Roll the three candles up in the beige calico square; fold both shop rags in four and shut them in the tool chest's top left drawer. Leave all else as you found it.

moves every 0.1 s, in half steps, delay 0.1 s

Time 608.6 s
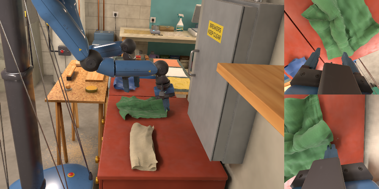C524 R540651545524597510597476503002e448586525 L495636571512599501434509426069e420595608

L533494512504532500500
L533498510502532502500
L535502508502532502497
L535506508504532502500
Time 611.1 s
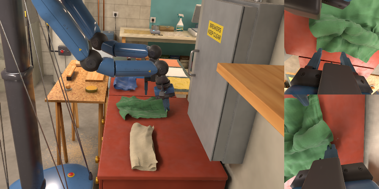C524 R540651545524597510597476503002e448586525 L522645575503600501400503495062e447580603

L508526495500500504500
L504528498
L502526498
L500522498
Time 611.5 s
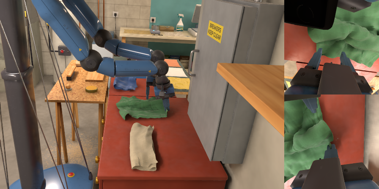C524 R540651545524597510597476503002e448586525 L524652574500600500400500495062e451576601

L500514498
L500508500
L500504500
hold
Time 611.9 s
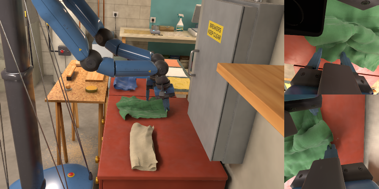C524 R540651545524597510597476503002e448586525 L524655574501600500400501495062e451575601

hold
L500500500
L500504500
L500506500
L500508500
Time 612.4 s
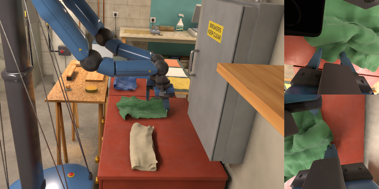C524 R540651545524597510597476503002e448586525 L524655574501600500400501495062e452575601

L500508500500500500497
L500506500500500500496
L498508500500500500508
hold
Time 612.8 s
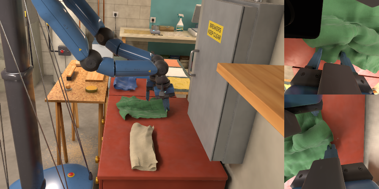C524 R540651545524597510597476503002e448586525 L524656574500600500400500495062e453574600

L498508502500500500505
L498508506
L499508508500500500504
L497508512
